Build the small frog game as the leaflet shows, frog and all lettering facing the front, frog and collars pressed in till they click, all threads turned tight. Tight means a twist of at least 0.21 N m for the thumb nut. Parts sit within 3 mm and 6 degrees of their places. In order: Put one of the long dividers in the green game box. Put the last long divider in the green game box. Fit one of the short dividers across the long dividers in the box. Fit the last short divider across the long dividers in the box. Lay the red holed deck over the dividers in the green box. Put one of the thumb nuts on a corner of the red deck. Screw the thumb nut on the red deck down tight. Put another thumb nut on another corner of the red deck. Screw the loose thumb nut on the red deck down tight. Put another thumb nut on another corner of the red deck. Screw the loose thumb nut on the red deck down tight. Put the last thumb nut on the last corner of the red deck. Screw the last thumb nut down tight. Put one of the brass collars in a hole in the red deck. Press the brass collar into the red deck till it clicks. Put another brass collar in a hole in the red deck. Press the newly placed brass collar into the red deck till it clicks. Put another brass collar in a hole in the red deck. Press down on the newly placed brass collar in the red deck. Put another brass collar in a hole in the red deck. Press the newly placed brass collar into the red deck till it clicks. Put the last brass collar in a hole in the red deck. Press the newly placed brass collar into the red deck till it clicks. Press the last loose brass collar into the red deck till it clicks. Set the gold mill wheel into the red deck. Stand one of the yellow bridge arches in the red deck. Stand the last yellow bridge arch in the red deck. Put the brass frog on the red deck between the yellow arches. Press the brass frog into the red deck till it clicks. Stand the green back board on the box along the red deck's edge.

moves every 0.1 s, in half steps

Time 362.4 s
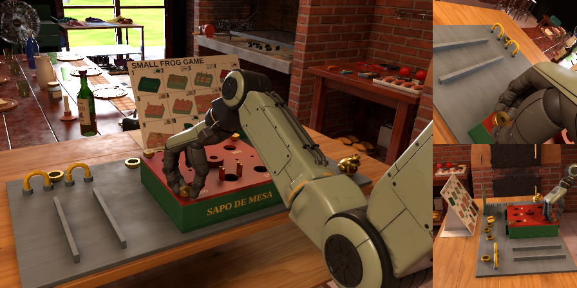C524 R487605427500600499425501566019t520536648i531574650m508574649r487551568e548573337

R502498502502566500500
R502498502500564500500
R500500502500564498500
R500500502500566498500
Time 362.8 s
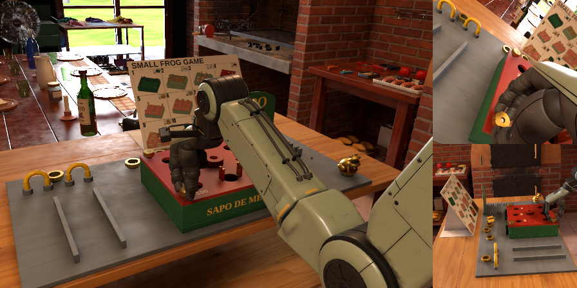C524 R487605427500600500467500594019t520535648i531574650m508574649r487552567e545574332

R502498502500568498500
R502500502500568498500
R500500502500570498500
R502498502500572498500
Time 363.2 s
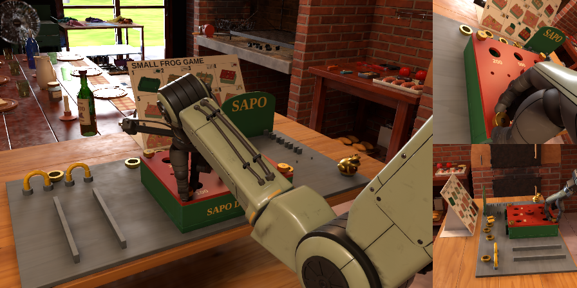C524 R487605427500600500519500598019t520535648i531573650m508574649r487552567e538572333

R502498502498576500500
R502500502498578500500
R502500502498580498500
R502498502498580498500t502512497i499496499m499498499
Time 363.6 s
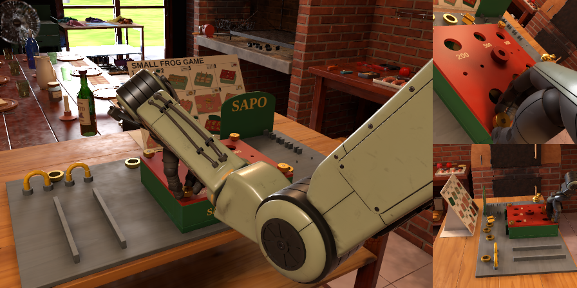C524 R487605428499600501571500571019t519535648i531572650m508574649r487552567e527564341

R502498500498556498500
R502498500498524498500t503513497
hold
hold
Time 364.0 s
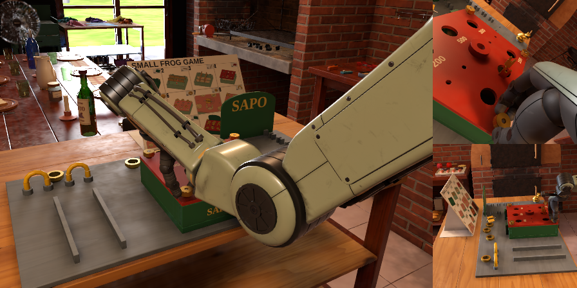C524 R487605428500600501587499550020t518535648i531573650m507574649r487552567e521559346

R502498500498498500500t502509498i499497499
R502500502498490500500t500502500i500499500m500499500
R502500502496462499500t499499500i500501500m500501500
R502500500498432500500
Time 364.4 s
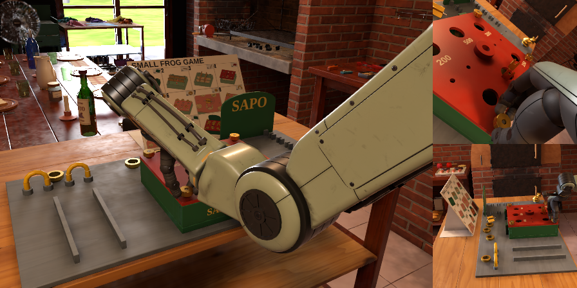C524 R487605428500600500579500561022t518533649i531573650m507575649r487552567e524561344

R504500499498420500500t500500499m500502500
R504502497498420500500t500500499i500502500
R502502498500420500500t500499499i500503500m500503500
R500502498500422500500t499498500i500503500
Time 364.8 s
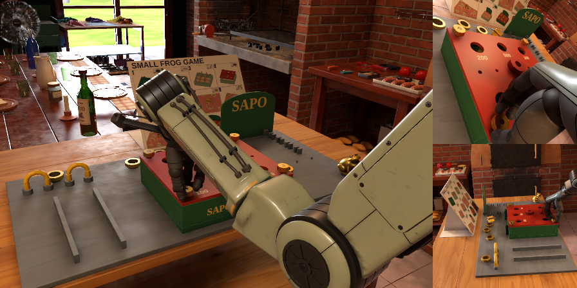C524 R487604428501600500530500595026t519531648i531575650m507577649r487552567e536570335

R500504498500426502500m500502500
R500504498498428502500
R502502498498432502500t501501500i500503500m500501500r500498505
R500502498500432502500t501502500i500503500m500502500r500498506
